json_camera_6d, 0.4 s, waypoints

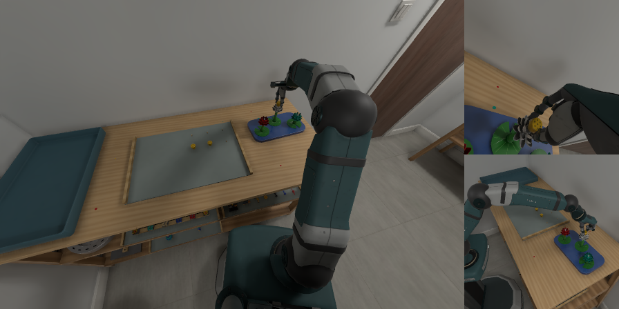R 243 -270 794, 0 60 80, 11 -79 60, 3, tips 5 32 125, 27 56 126, 7 45 70. Camera 615, 0 -61 -80
{"arm": {"position": [0.243, -0.270, 0.794], "rotation": [-0.994, -0.089, 0.067, 0.111, -0.792, 0.600], "gripper": 0.003, "thumb": [0.005, 0.032, 0.125], "index": [0.027, 0.056, 0.126], "middle": [0.007, 0.045, 0.070]}}

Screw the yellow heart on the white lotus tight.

{"arm": {"position": [0.243, -0.270, 0.794], "rotation": [-0.994, -0.089, 0.067, 0.111, -0.792, 0.601], "gripper": 0.000, "thumb": [0.015, 0.041, 0.123], "index": [0.022, 0.045, 0.122], "middle": [0.007, 0.045, 0.069]}}
